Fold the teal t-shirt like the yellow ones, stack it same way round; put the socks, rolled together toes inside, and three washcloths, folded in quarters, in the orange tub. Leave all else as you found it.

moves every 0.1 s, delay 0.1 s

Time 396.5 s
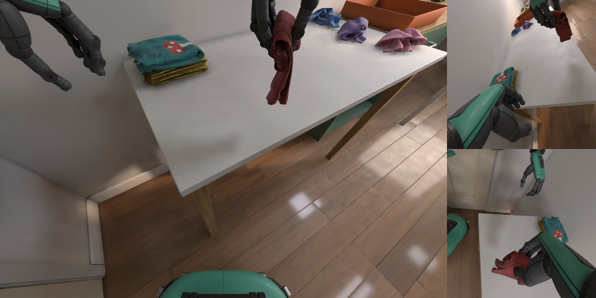C554 R523525327517598496404518521011t515530625i521556626m504556626r487550622l473552609e597506278 L441531318500600500446500416040t515480624i521426626m504426625r487425622l472423609e377530250 E500532

R523495503500517500500
R523494503500517501500
R523495502501517500500
R524495502501517500500
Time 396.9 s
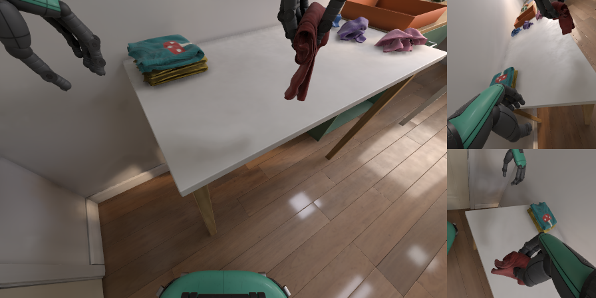C554 R534522328514599492413516547011t515530624i521556626m504556626r487550622l473552609e604506273 L441531318500600500446500416040t515480624i521426626m504426625r487425622l472423609e377530250 E500532

R523496502500517500500
R523496502500517500500
R523496502501516500500e511498486
R522497501501516500500 Le499498498
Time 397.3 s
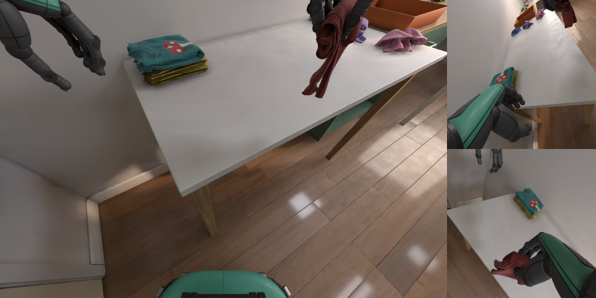C554 R544521329512599490428516568011t515530624i521556626m504556626r487550622l473552609e609506267 L441531318500600500446500416040t515480624i521426626m504426625r487425622l472423609e377530250 E500532

R522497501500516500500
R521497501500515500500
R521498501500514500500
R520498501500514500500
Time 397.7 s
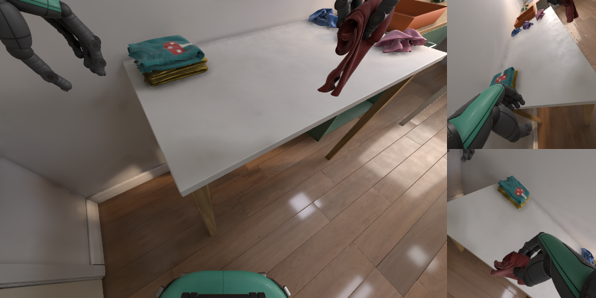C553 R553520330509599488446515583011t515530624i521556626m504556626r487550622l473552609e613506262 L441531318500600500446500416040t515480624i521426626m504426625r487425622l472423609e377530249 E500532

R519498501501514500500
R518498501501513500500
R517498500500512500500
R515499500500511500500
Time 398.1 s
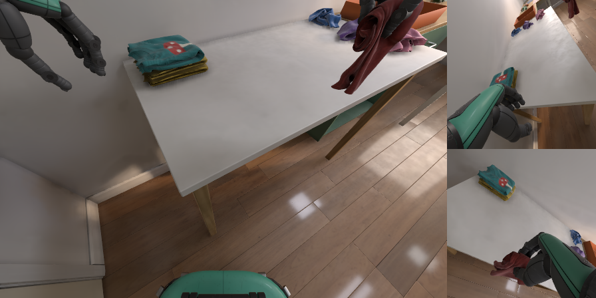C554 R561519330506599487463514592011t515530624i521556626m504556626r487550622l473552609e616507258 L441531318500600500446500416040t515480624i521426626m504426625r487425622l472423609e377530249 E500532

R514499500500510500500
R513499500500509500500
R511499500500507500500
R509500500500506500500
